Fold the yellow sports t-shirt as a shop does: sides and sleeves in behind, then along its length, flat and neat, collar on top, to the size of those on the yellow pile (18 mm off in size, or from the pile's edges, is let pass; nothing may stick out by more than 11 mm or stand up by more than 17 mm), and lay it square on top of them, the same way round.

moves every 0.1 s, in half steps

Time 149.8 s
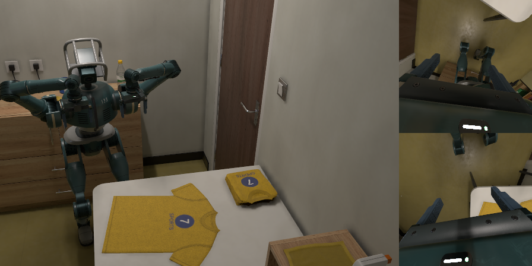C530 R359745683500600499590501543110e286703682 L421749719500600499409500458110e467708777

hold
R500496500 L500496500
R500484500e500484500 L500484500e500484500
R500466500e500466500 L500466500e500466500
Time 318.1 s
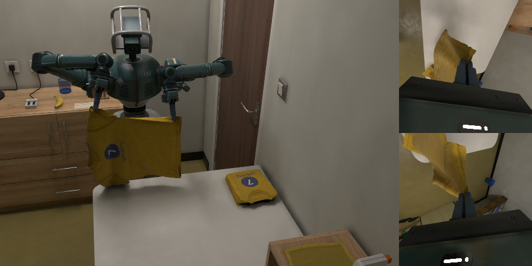C530 R392705644485582445538454420003e327669687 L475727667512587452521450416004e536685727

R507528468502498499500 L507528471
R507528468500496500500 L508528472e499510493
R509528467500496497500 L510528471e499510493
R509528467 L508528469e497510490
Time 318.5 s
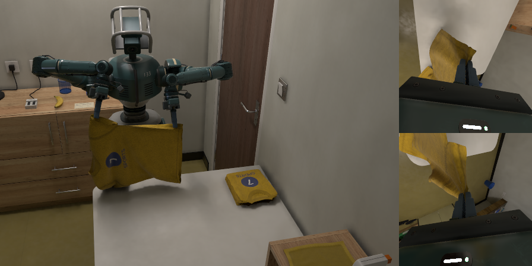C530 R394711638487583445540454421003e328672683 L477733661512587452521450416004e535687725

R507528468 L507530471
R507530468500498500500 L508530469
R507530465502498499500 L508530469
R509530467502498499500 L508530469
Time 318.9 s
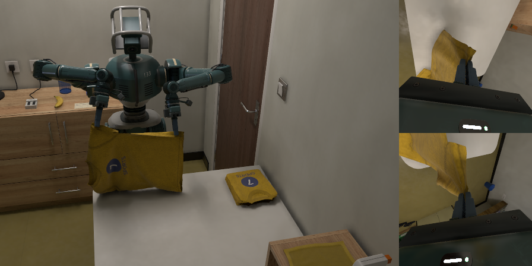C530 R395718630488583446540454420003e329675680 L479740654512587452521450416004e535690722

R509530467500498500500 L508530469
R509532467499496498500e509510489 L508530469
R507530465 L508530469
R507530465502498499500 L508530469
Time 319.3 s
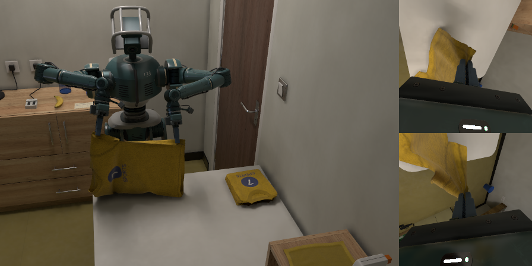C530 R397725623490583446541454421003e332678678 L480746647512587452521451416004e533694720

R507532465502498499500 L510532468
R507532465 L510532468
R507532465502498499500 L509532467499500498500
R509532464502498499500 L509532467
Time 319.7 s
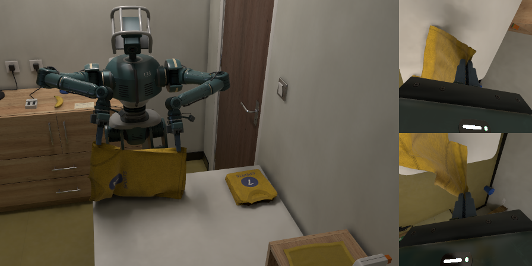C530 R399731615491584447542455421003e334681674 L482753640512587452521450416004e532698716

R509534464 L509534467
R509536464500496500500 L509534467
R509534464 L509534467
R509534464500498497500 L509532467
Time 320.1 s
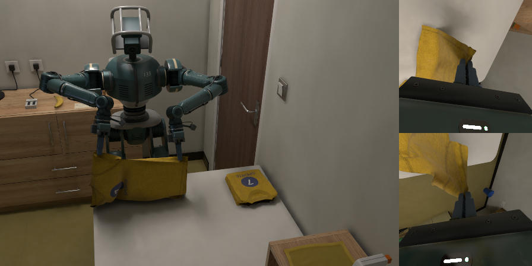C530 R401739608493585447543455422003e338686671 L484761633512587452521450416004e530702713

R509532467500498497500 L508530469
R503520479 L506520482
hold
R500498500
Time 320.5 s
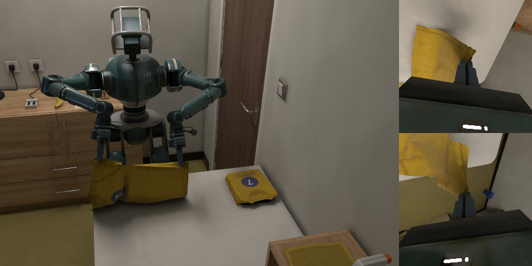C530 R402742604494585447543455422003e340688669 L485764630512587452521450416004e528704711

L500498500
hold
hold
hold
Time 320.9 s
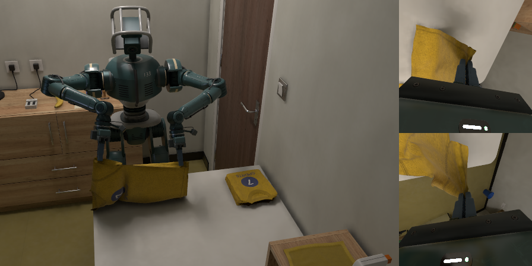C530 R402742604494585447543455422003e340688669 L485764629512587452521450416004e528704711

hold
hold
hold
hold
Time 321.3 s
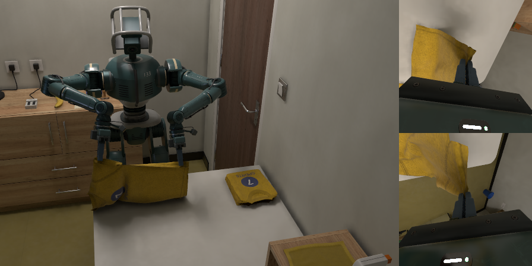C530 R402742604494585447543455422003e340688669 L485764629512587452521450416004e528704711

hold
hold
hold
hold
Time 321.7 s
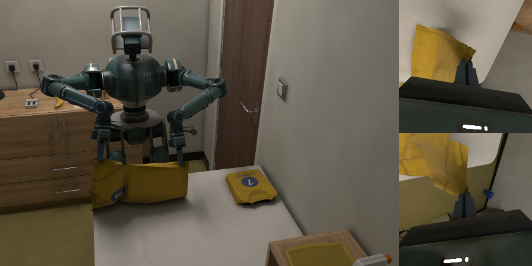C530 R402742604494585447543455422003e340688669 L485764629512587452521450416004e528704711

hold
hold
hold
hold
hold
